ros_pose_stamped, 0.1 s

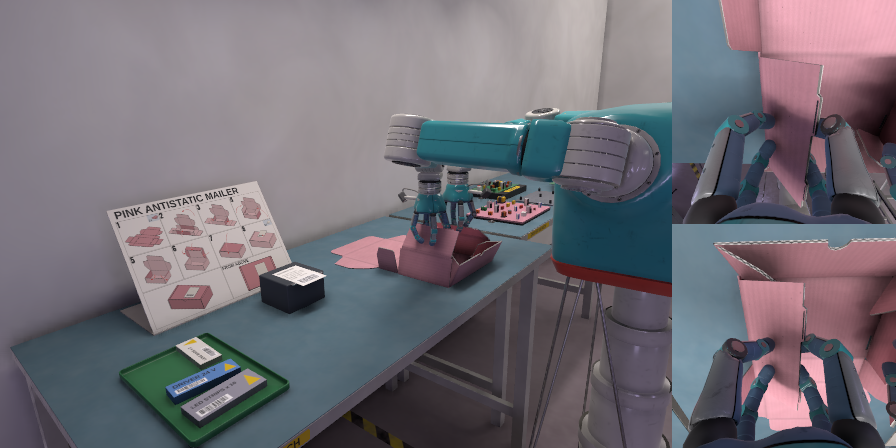R 480 -90 911, 0 0 -100, 71 71 0, 32, tips 0 -22 124, 22 0 123, 0 23 124, -24 0 124. L 479 48 909, -1 1 -100, 72 -69 -2, 31, tips 0 22 123, 22 0 123, 0 -22 124, -21 0 123. Base. Camera -168 1027 1282, 69 -67 -27, -71 -71 -5
right_pose: {position: {x: 0.4803, y: -0.0903, z: 0.9112}, orientation: {x: 0.383, y: 0.924, z: -0.001, w: 0.001}}
right_gripper: {position: 0.0318}
right_thumb: {thumb_x: 0.0000, thumb_y: -0.0224, thumb_z: 0.1236}
right_index: {index_x: 0.0224, index_y: 0.0000, index_z: 0.1232}
right_middle: {middle_x: 0.0000, middle_y: 0.0229, middle_z: 0.1237}
right_ring: {ring_x: -0.0241, ring_y: 0.0000, ring_z: 0.1236}
left_pose: {position: {x: 0.4792, y: 0.0483, z: 0.9086}, orientation: {x: -0.919, y: -0.394, z: 0.004, w: 0.006}}
left_gripper: {position: 0.0307}
left_thumb: {thumb_x: 0.0000, thumb_y: 0.0218, thumb_z: 0.1233}
left_index: {index_x: 0.0220, index_y: 0.0000, index_z: 0.1229}
left_middle: {middle_x: 0.0000, middle_y: -0.0223, middle_z: 0.1236}
left_ring: {ring_x: -0.0215, ring_y: 0.0000, ring_z: 0.1232}
base: {forward: 0.0000, left: 0.0000, turn_left: 0.000}

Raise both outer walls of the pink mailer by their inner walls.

right_pose: {position: {x: 0.4811, y: -0.0960, z: 0.9127}, orientation: {x: 0.383, y: 0.924, z: 0.005, w: 0.000}}
right_gripper: {position: 0.0280}
right_thumb: {thumb_x: 0.0000, thumb_y: -0.0204, thumb_z: 0.1230}
right_index: {index_x: 0.0222, index_y: 0.0000, index_z: 0.1228}
right_middle: {middle_x: 0.0000, middle_y: 0.0214, middle_z: 0.1235}
right_ring: {ring_x: -0.0191, ring_y: 0.0000, ring_z: 0.1226}
left_pose: {position: {x: 0.4795, y: 0.0546, z: 0.9101}, orientation: {x: -0.919, y: -0.393, z: 0.005, w: 0.003}}
left_gripper: {position: 0.0292}
left_thumb: {thumb_x: 0.0000, thumb_y: 0.0213, thumb_z: 0.1233}
left_index: {index_x: 0.0209, index_y: 0.0000, index_z: 0.1233}
left_middle: {middle_x: 0.0000, middle_y: -0.0207, middle_z: 0.1232}
left_ring: {ring_x: -0.0211, ring_y: 0.0000, ring_z: 0.1233}
